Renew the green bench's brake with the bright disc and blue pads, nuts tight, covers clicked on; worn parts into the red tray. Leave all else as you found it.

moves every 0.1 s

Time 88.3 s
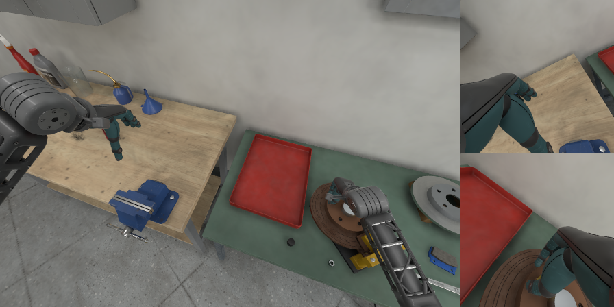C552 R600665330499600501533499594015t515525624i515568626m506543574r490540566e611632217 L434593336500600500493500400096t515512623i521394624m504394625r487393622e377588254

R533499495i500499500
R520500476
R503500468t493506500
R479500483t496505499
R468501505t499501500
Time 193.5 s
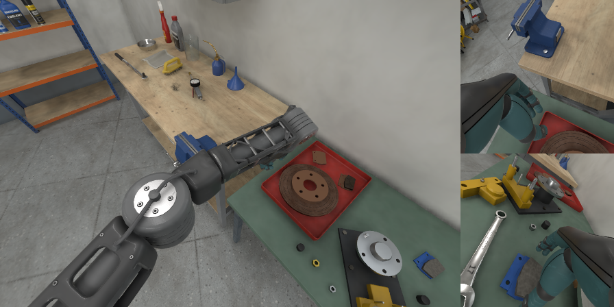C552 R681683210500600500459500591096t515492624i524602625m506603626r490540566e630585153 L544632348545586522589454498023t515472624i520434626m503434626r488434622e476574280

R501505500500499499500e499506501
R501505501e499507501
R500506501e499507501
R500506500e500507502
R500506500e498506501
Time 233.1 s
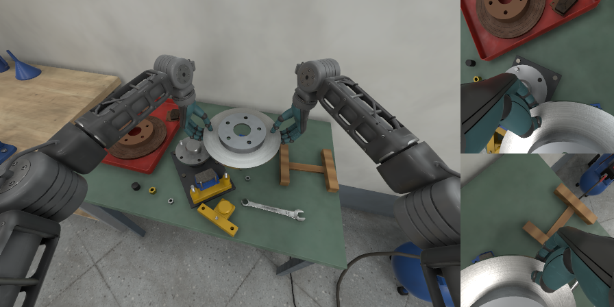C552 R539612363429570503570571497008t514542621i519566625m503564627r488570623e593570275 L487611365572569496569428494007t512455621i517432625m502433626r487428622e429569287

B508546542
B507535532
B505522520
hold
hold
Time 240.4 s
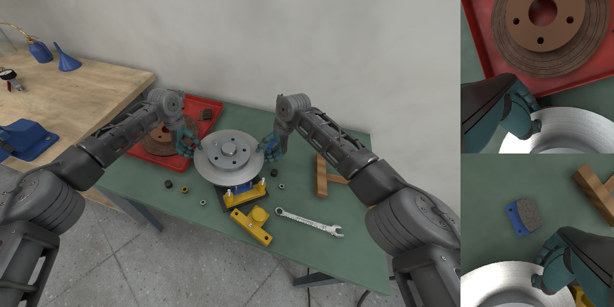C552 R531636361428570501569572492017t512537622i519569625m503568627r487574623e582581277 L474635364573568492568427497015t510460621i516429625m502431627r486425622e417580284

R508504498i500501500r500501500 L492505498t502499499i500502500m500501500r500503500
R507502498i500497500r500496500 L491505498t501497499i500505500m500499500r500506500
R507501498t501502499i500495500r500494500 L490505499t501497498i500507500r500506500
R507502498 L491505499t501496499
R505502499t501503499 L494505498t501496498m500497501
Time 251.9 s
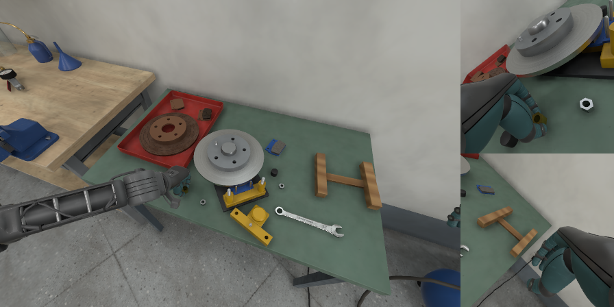C552 R629604280501600500507500600023t515528624i521566625m504567625r487567622e639569167 L464648326501600501465501406007t515469624i516439625m506456569r490460561e378579258

hold
Re499492499 L500498500m500500497r500499497e501493501
L500487500e500490500
L501474501500498500500t502487496m500500497r500499498
L502464503499495500500
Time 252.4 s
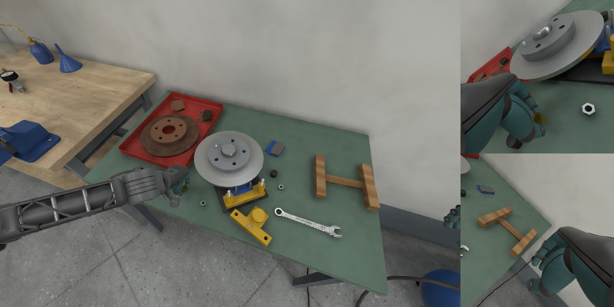C552 R629606280501600500507500600023t515528624i521566625m504567625r487567622e639568167 L465644326501600501466501406007t515469624i515438625m506456565r490459557e377578258

L506457508499492500500m500499498r500499499
L515463520500489500500
L523474532500486500500e530491531
L527481537500485500500m500500499r500499499e537492534
L528483539500486501500e543493534
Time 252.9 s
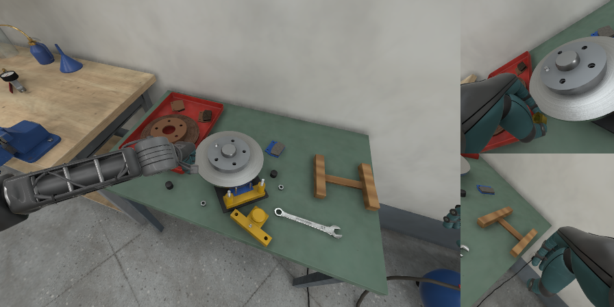C552 R629607280501600500507500600023t515528624i521566625m504567625r487567622e639568166 L473628339501600500488500401007t515469624i515438625m506455563r490458556e389573269

L527484538500486501500e544496530
L527483538500486500500e546493527
L528484539500487500500
L526486537500489500500
L520494528501491500500
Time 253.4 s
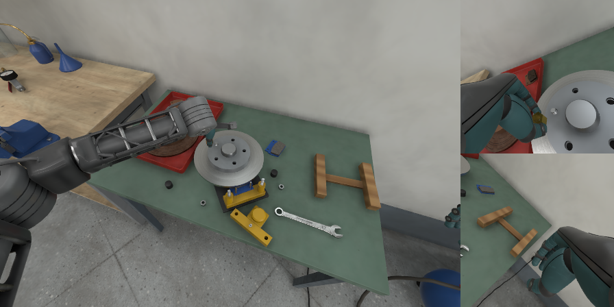C552 R629605280501600500507500600023t515528624i521566625m504567625r487567622e639568167 L488618360500600499512499401007t515469624i515438625m506455563r490457556e414569284

L512503517501494500500
L505505508
hold
hold
hold
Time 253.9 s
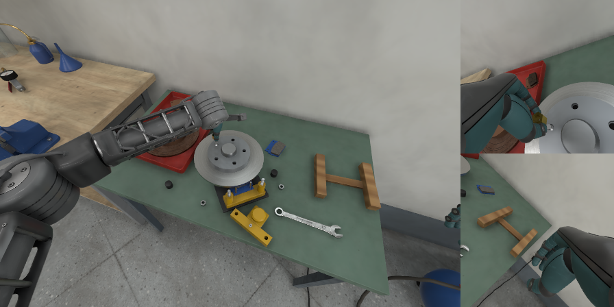C552 R629605280501600500507500600023t515528624i521566625m504567625r487567622e639568167 L491619364500600500517500402007t515469624i515438625m506455563r490457556e421569285

hold
hold
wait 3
L500512499
L500521499
L500517499
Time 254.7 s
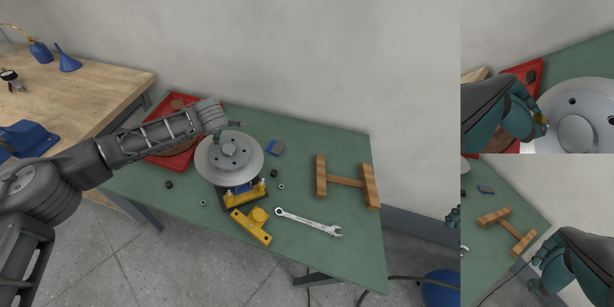C552 R629605280501600500507500600023t515528624i521566625m504567625r487567622e639568167 L491624364500600500517499402007t515469624i515438625m506455563r490457556e420572285

hold
hold
L500500500
hold
L500502500
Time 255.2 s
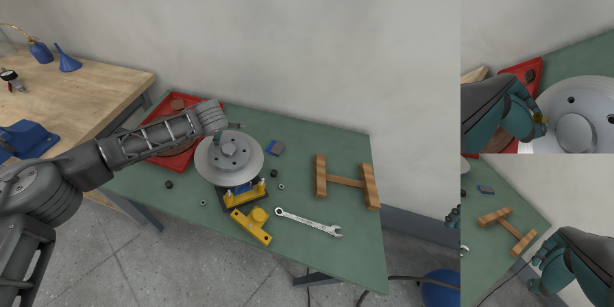C552 R629605280501600500507500600023t515528624i521566625m504567625r487567622e639568167 L491625364500600500517500402007t515469624i515438625m506455563r490457556e420572285

L500504500
L501506500
L501506499
L500500500
hold
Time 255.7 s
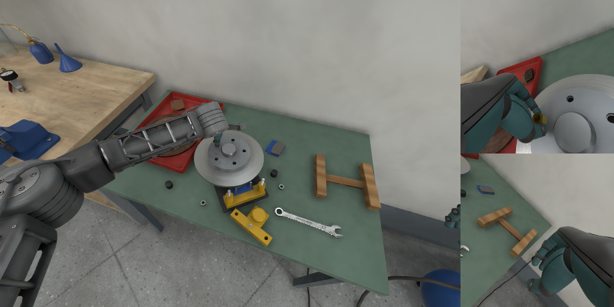C552 R629605280501600500507500600023t515528624i521566625m504567625r487567622e639568167 L492626364500600500517500402008t515470624i515439625m506455563r490457556e421573285

L500500500
hold
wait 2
L500500500500508500500
L500500500500517500500
L500500499500525500500
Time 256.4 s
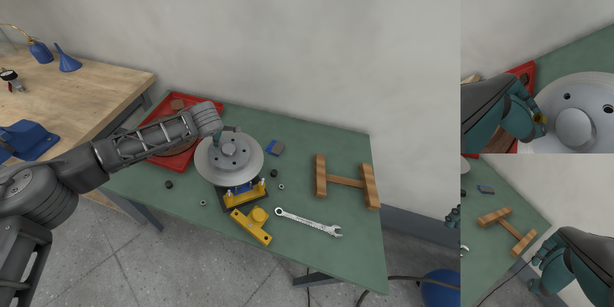C552 R629605280501600500507500600023t515528624i521566625m504567625r487567622e639568167 L492626364500600500501500400008t516470624i515439625m506455563r490457556e418574285

L500500500500528500500
L500500500500525500500t499487496
L500500500500520500500t500490497i502510497e490500496
L500501500500511500500t500497499i501504499
Lt501501500i500499500
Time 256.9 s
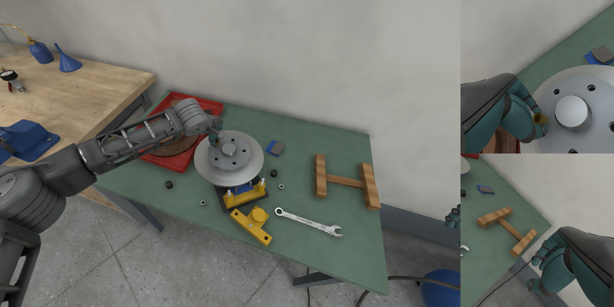C552 R629605280501600500507500600023t515528624i521566625m504567625r487567622e639568167 L492626364500600500466500406009t516471624i516438625m506455563r490457556e412575283

Lt500503500i499497500
Lt500503500i499496500
hold
Lt500501500i500497500m500500502r500501502
Lt499500500m500503504r500502506
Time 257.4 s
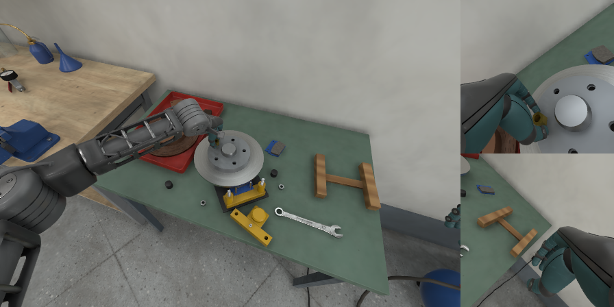C552 R629605280501600500507500600023t515528624i521566625m504567625r487567622e639568167 L491626364500600500466500406014t516474624i515433625m506456564r490458557e412575283

Lm500501507r500503507
Lt499500500i500499500m500500504r500502506
Lm500500503r500500504
Lm500500502r500500503
Lm500500502
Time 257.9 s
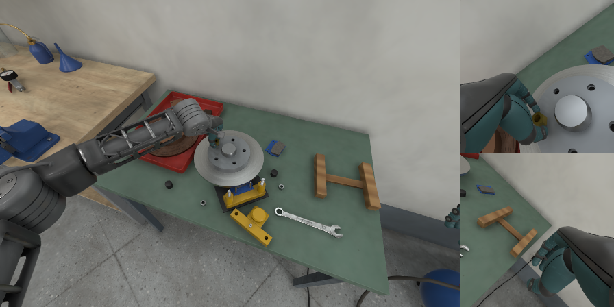C552 R629605280501600500507500600023t515528624i521566625m504567625r487567622e639568167 L492626364500600500466500406014t515474624i515432625m507457570r490460565e412575283

L500499500500501500500m500500502r500500501
L499496499m500500502
L498493499500501499500m500500502
L491495502m500500502
L485498504
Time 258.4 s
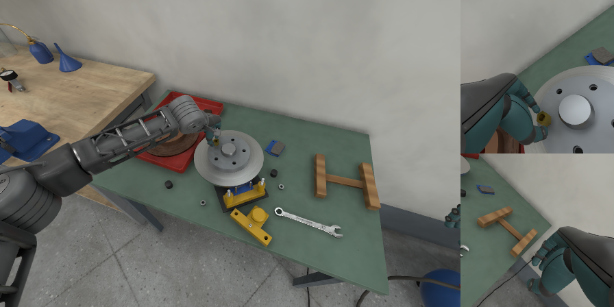C552 R629605280501600500507500600023t515528624i521566625m504567625r487567622e639568167 L489624364500600500465500406014t515474624i515432625m507457573r490460566e410574282

L485500496m500499502
L494500486
L512501483
L528501488e515497507
L533500505
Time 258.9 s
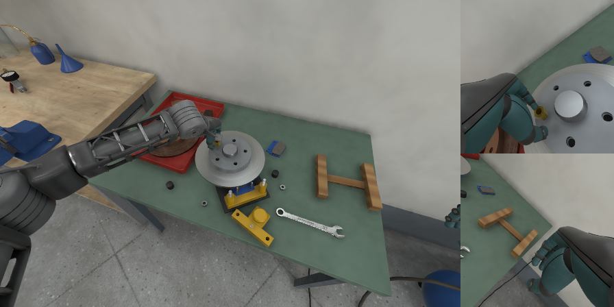C552 R629606281501600501507499600023t515528624i521566625m504567625r487567622e639568166 L493624360500600500466500406018t515474624i514425626m507456574r490460566e409574281

L526501521i502511499
L496501526
L472500517i500501500
L467500494t497499500
L474501477t491498500e466497487
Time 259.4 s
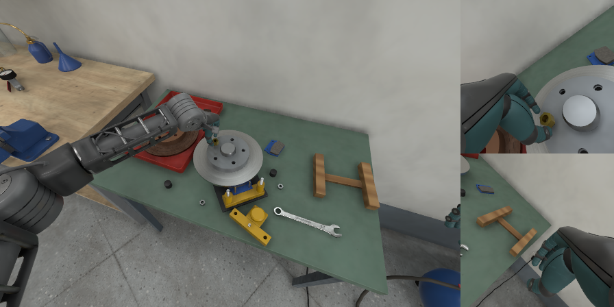C552 R629605280501600500507500600023t515528624i521566625m504567625r487567622e639568167 L487625365501600500465500406016t518476624i515433625m507456574r490460566e411574282

L502500475t492496500
L527500484t498499500
L534500505
L528501520t501500500i502509499
L496501525
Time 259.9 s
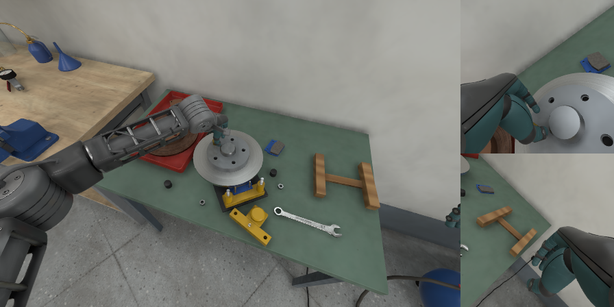C552 R629605280501600500507500600023t515528624i521566625m504567625r487567622e638568167 L496624366501600500465500406015t515474624i515432626m507456574r490460566e415574284

L471499517i500501500
L467500495e472497490
L476500477t491496499
L505499474t494496499
L528501484t498499500
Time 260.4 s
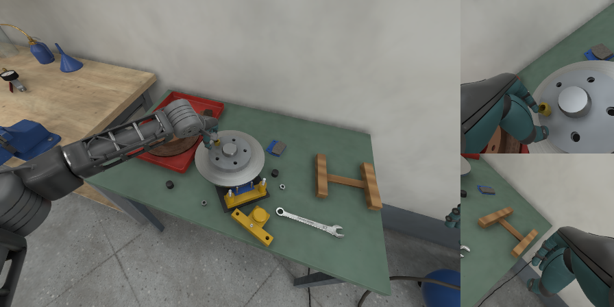C552 R629605280500600500507500600023t515528624i521566625m504567625r487567622e639568166 L488624360500600501466501406017t515474624i514427626m507456574r490460566e407574280

L533501505t499500500
L526502520i502510499
L495501525
L472499517i500501500
L468500495e474498491
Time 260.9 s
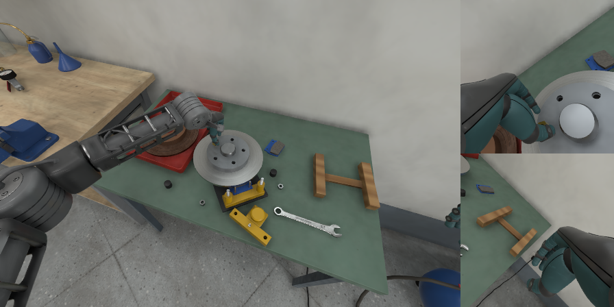C552 R629605280501600500507500600023t515528624i521566625m504567625r487567622e639568167 L491625367501600499465500406020t525480625i515433626m507456574r490460566e414575284

L475501477t491497500i500499500e469496489
L503500474t493495499e486496495
L527500483t498499500e509499504
L534500505
L527501521i502510499
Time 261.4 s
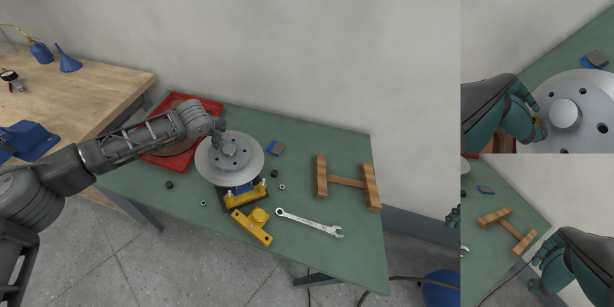C552 R629605280501600500507500600023t515528624i521566625m504567625r487567622e639568167 L496625363500600500465500406016t514474625i515430626m507456574r490460566e412574283

L495501525t501500500
L471499516i500501500
L467500495
L476500478t491496499
L505499474t494496499e487497495
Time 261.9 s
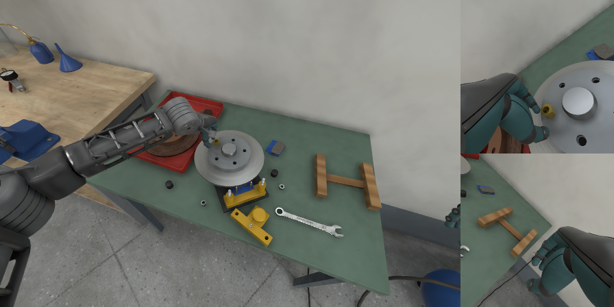C552 R629605280501600500507500600023t515528624i521566625m504567625r487567622e639568166 L487625362500600500465500406015t516475624i515432626m507456574r490460566e408575281

L528500483t498499500e509495504
L533500505t499500500
L526502521i502510498
L495500525
L471499516i500501500
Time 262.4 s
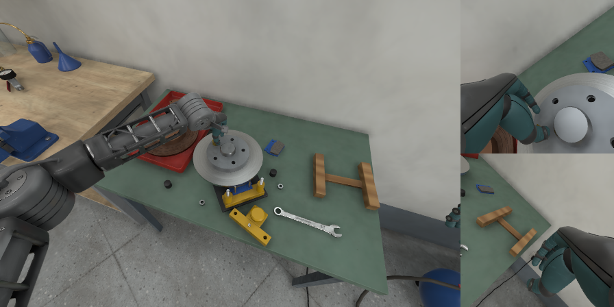C552 R629605280501600500507500600023t515528624i521566625m504567625r487567622e639568167 L494624367501600499465500406016t522476625i515433625m507456574r490460566e416574284

L467500495
L476501478t490497500
L504500474t494496499e487498495
L527500483t499499500e509496504
L533500505
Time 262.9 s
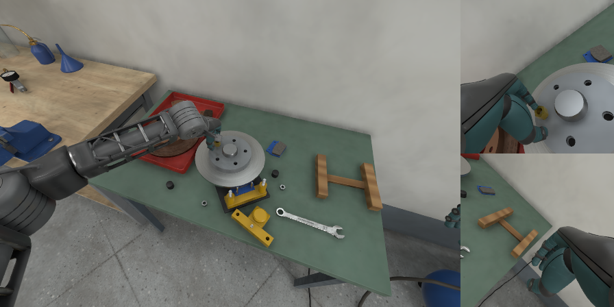C552 R629606280501600501507499600023t515528624i521566625m504567625r487567622e639568166 L493625360500600500466501406019t514474624i514425626m507456574r490460566e409574281

L527501521i502510499
L495501525
L471500516i500501500
L467500494
L476501477t491497500
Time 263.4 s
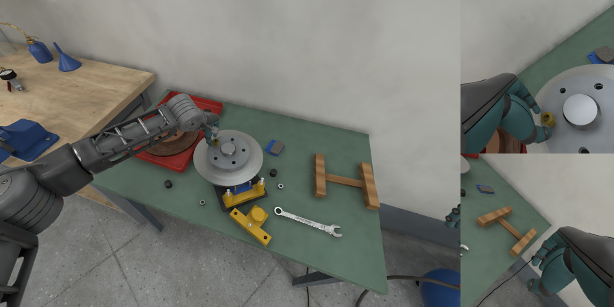C552 R629605280501600500507500600023t515528624i521566625m504567625r487567622e639568167 L487625365501600500465500406017t517476625i515433626m507456574r490460566e411575282

L504500475t494496499e487497495
L527500484t498499500e509495504
L533500505
L527501520
L495501525t501500500i501505499
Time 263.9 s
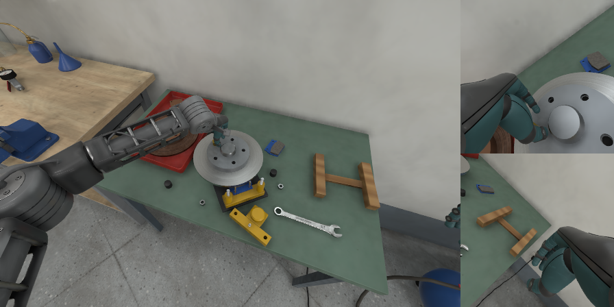C552 R629605280501600500507500600023t515528624i521566625m504567625r487567622e639568167 L496625366501600500465500406015t514475625i515432626m507456574r490460566e415574284

L471500517i500501500
L467500495t498499499
L476501477t491496499
L504500474t494495499e488497496
L527500484t498499500
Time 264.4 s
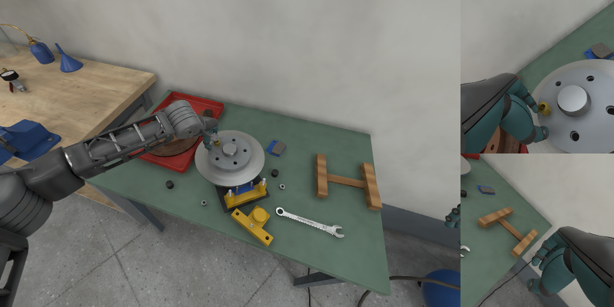C552 R629606280501600500507500600023t515528624i521566625m504567625r487567622e639569167 L488625360500600501466500406017t515474624i514427626m507456574r490460566e407575280

L533500505i501502499
L527501520i502510498
L495501525
L471499517i500501500
L467500495
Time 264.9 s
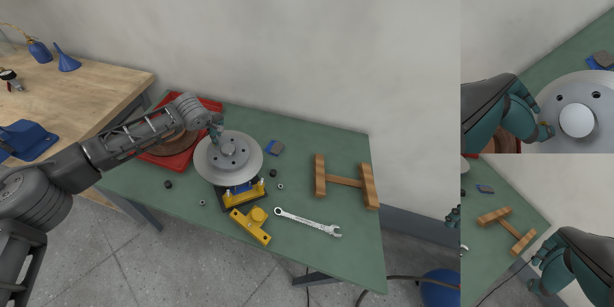C552 R629605280501600500507500600023t515528624i521566625m504567625r487567622e639568167 L490625367501600499465500406020t524480625i515433625m507456574r490460566e414575284

L476501477t491496499i500499500e468497488
L504500474t495495499e488496496
L527500484t499499500e509497504
L534501505i501502500
L526502520i502509499
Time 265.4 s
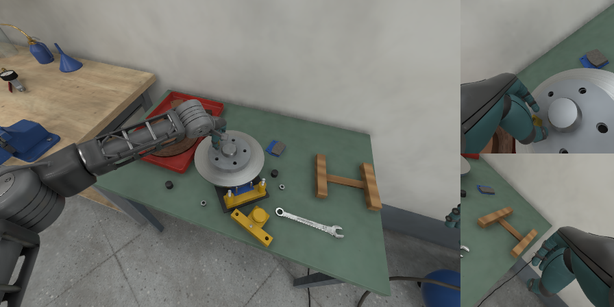C552 R629605280501600500507500600023t515528624i521566625m504567625r487567622e639568167 L496625363500600500465500406016t515474624i515430625m507456574r490460566e412574283

L495500525
L473499518i500501500
L479500500
L493501487t490496499
L502500488t491493498
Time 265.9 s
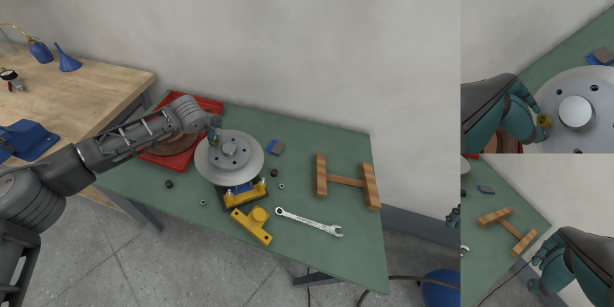C552 R629605280501600500507500600023t515528624i521566625m504567625r487567622e639568167 L491625364500600500465500406016t516475624i515432625m507456574r490460566e412575283

Lt497497499
Lt499500500
hold
L498500500t501501500
L492500503t501500500
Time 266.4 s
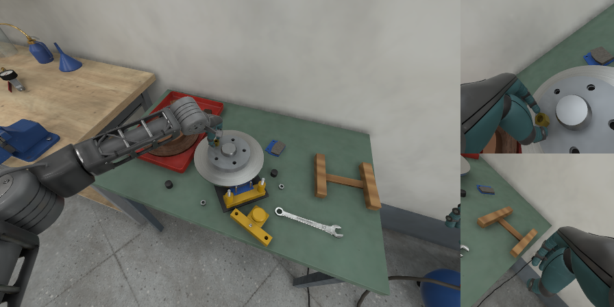C552 R629605280501600500507500600023t515528624i521566625m504567625r487567622e639568167 L491625364500600500465500406015t514474624i515432625m507456574r490460566e411575282

L486500504
L486500496e486497494
L493500486
L511500483
L528501488
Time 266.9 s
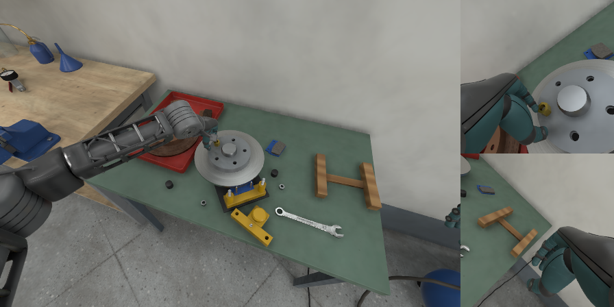C552 R629605280501600500507500600023t515528624i521566625m504567625r487567622e639568166 L488625360500600501466500406018t515474624i514426626m507456574r490460566e407575280

L534501505
L527503520i502510499
L495502525
L471499518i500501500e492497498
L467499495
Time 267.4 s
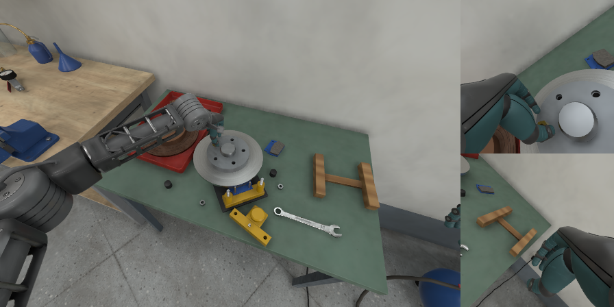C552 R629605280501600500507500600023t515528624i521566625m504567625r487567622e639569167 L490626367501600499465500406020t524480625i515433625m507456574r490460566e414576284

L476500477t491496500
L504500474t494496499
L528500484t498499500
L534500505t499500500
L527501520i502509499
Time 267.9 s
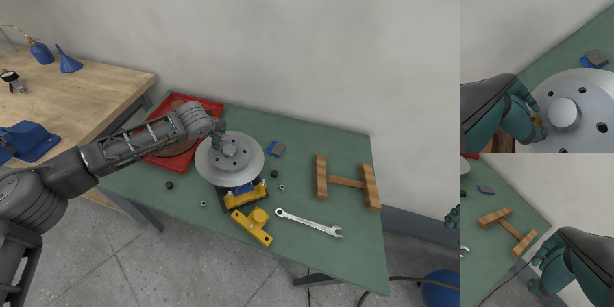C552 R629606280501600500507500600023t515528624i521566625m504567625r487567622e639568167 L496626362501600500465500406016t514474624i515431626m507456574r490460566e412576283

L495501525i501505499
L471499517i500501500e490496497
L468499495e473495491
L476500478t490496499
L505500474t495496499
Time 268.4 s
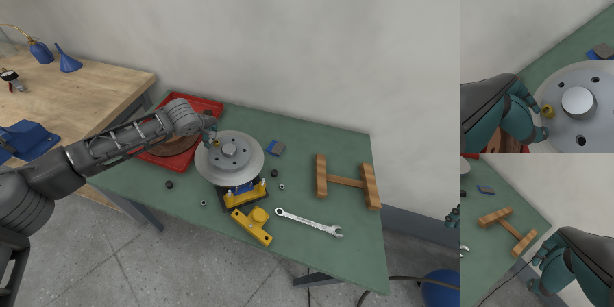C552 R629606280501600500507500600023t515528624i521566625m504567625r487567622e639568166 L487626362500600500465500406015t515475624i515432626m507456574r490460566e408575281

L527501483t499499500
L533501505
L526502520i502510499
L495501525
L472499517i500501500
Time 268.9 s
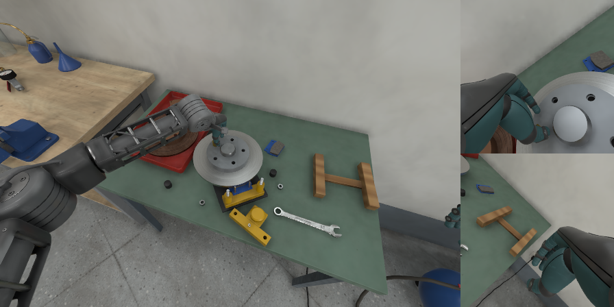C552 R629605280501600500507500600023t515528624i521566625m504567625r487567622e639568167 L494626367501600499465500406017t522477625i515433625m507456574r490460566e416576284

L468500495e472497490
L476500477t491496499i500499500
L504499475t494495499
L527500484t499499500
L534501504
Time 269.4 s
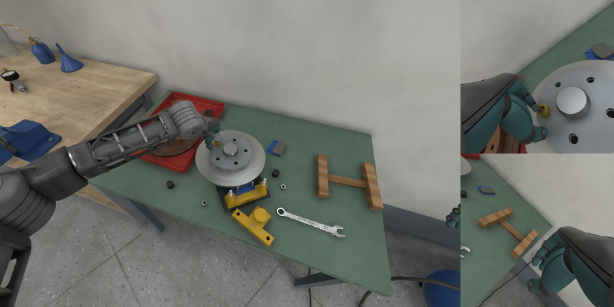C552 R629605281500600501507499600023t515528624i521566625m504567625r487567622e640569166 L491625361500600501467501406018t514474624i514426626m507456574r490460566e409575281

L532502519i501505499
L500503524i501505499
L472499516i500501500e492498498
L466499494e473497491
L474500477t490500500e469498489
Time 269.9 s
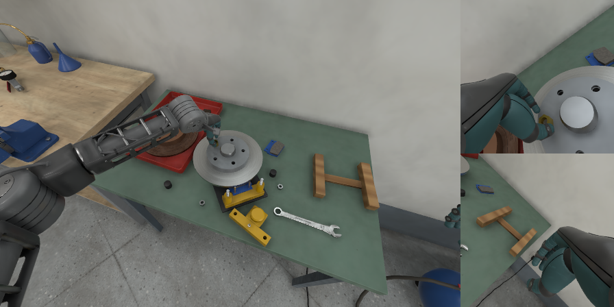C552 R629605280501600500507500600023t515528624i521566625m504567625r487567622e639568166 L488626365501600500465500406015t520475625i515432625m507456574r490460566e411575282

L498502475t487499499e486500495
L525500483t497500500
L523501500
L515501510t501500500i502506499
L505502509i502508499
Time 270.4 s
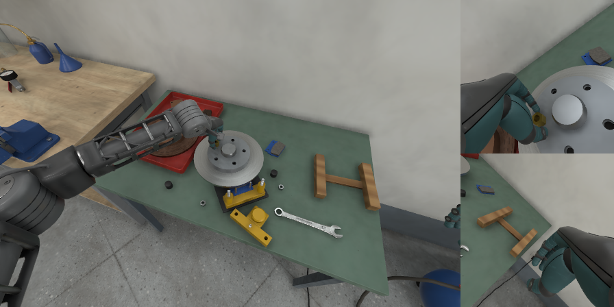C552 R629605280501600500507500600023t515528624i521566625m504567625r487567622e638568167 L492626363501600500465500406015t515474624i515432625m507456574r490460566e410575282

hold
Li499500500
Li499499500
hold
hold
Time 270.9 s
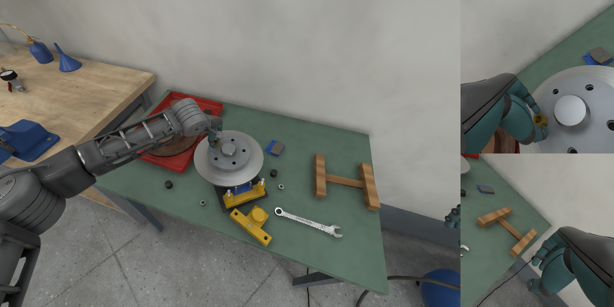C552 R629605280501600500507500600023t515528624i521566625m504567625r487567622e639568167 L491626364501600500465500406015t515474624i515433625m507456574r490460566e411576282

L499500500500496501500
L499501500500492501500
L501502500500490500500
L501503500500491500500
L501502500501495500500
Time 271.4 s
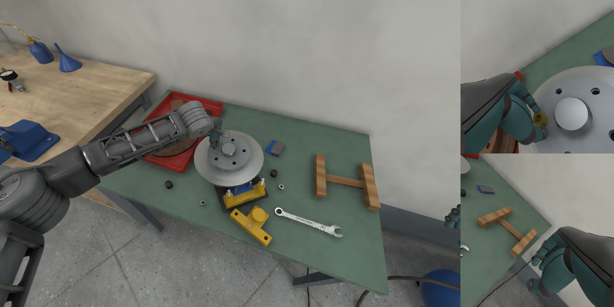C552 R629606280501600500507500600023t515528624i521566625m504567625r487567622e639568167 L491627364500600500478500402015t515474624i515433625m507456574r490460566e413576283

hold
hold
Lt500496500i500505500
hold
Lt500496500i500505500
Lt500496500i500501500
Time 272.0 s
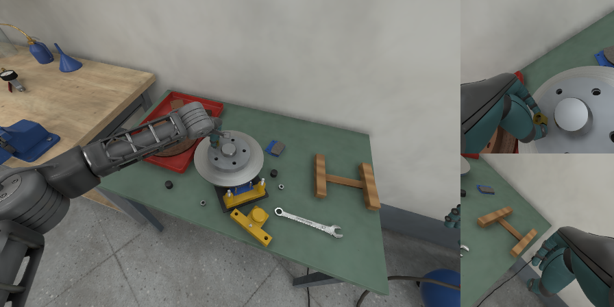C552 R629606280501600500507500600023t515528624i521566625m504567625r487567622e639568167 L491627364500600501479501402009t515470624i515436626m507456574r490460566e413576283

hold
Lt501493498i502510497m500500499
Lt503475490i505529488m500500497r500500498
Lt505460478i509542475r500500497
Lt506456474i509545471m500500497r500500497
Lt506456474m500500497r500500497
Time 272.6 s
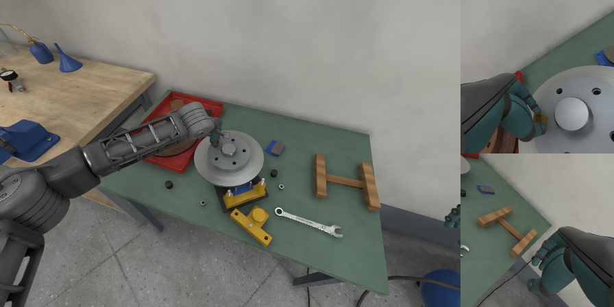C552 R629606280501600500507500600023t515528624i521566625m504567625r487567622e639568167 L491627364500600501479501402005t515467623i516438625m507456571r490460563e413576283

Li510545470m500500497r500500497
Lm500500497r500500497
Lm500500497r500500497
L500499501499502500500
L500499501499513500500m500500497r500499498
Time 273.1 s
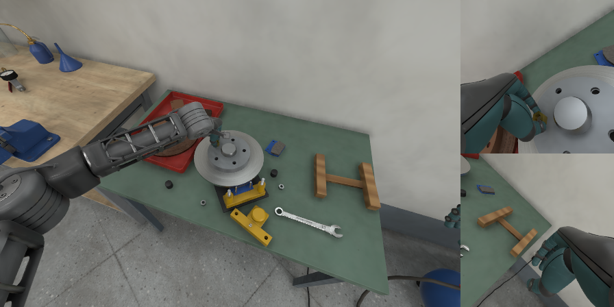C552 R629606280501600500507500600023t515528624i521566625m504567625r487567622e639568167 L491627363500600500477500403004t515466623i515437625m507456567r490460559e413576283

L500499501500525500500e493500498
L500499501500531500500t505458475m500500497r500499498
L501499500500531499500
L502499500500529499500
L503499499500527499500t497460476i511547469m500499499r500498499
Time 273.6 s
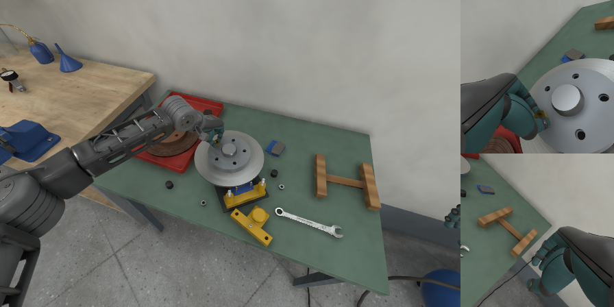C552 R629606280501600500507500600023t515528624i521566625m504567625r487567622e639568167 L490627364500600500433500426003t525464623i515436625m507456563r490459556e410578282

L504499498500524500500
L505499498499522500500t493462477i511548469
L505499497499516499500
L505499497499511499500t490462477i510547470
L505499496499508500500
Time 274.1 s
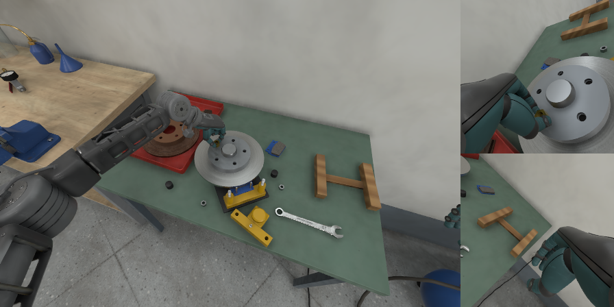C552 R629606280501600500507500600023t515528624i521566625m504567625r487567622e639568166 L490627364500600501413501451002t527463622i515436625m507455562r490457556e414581282

L505499496499508500500
L505499496499508500500t488463477i510548469
L505499496499508500500
L501500499500500500500
Lt487462477
